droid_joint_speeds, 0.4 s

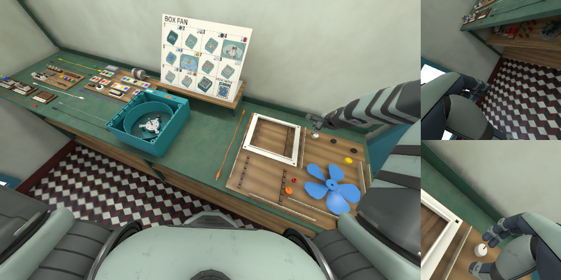R joints 136 23 -16 99 7 5 2, 533 -453 118, 0 1 -100, 84 -55 0, 32, tips 12 17 105, 20 61 105, 5 61 105, -8 34 56. L joints 153 33 -104 127 -58 8 -34, 141 588 169, 0 0 -100, -63 -78 0, 81, tips 13 10 103, 18 -89 104, 3 -89 105, -11 -90 102. Torso joints 719. Base. Head 2 57. Camera 123 3 638, 54 2 -84, 4 -100 0

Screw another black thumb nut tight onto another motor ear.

[-0.41, 0.37, -0.09, -0.84, -0.19, -0.36, -0.12, 0.60, 0.000, 0.000, 0.000, 0.000, 0.000, 0.000, 0.000, 0.000, 0.000, 0.000, 0.000, 0.000, 0.00, 0.00, 0.00, 0.00, 0.00, 0.00, 0.00, 0.00, 0.000, 0.000, 0.000, 0.000, 0.000, 0.000, 0.000, 0.000, 0.000, 0.000, 0.000, 0.000, 0.000, 0.000, 0.000, 0.000, 0.00, 0.00]
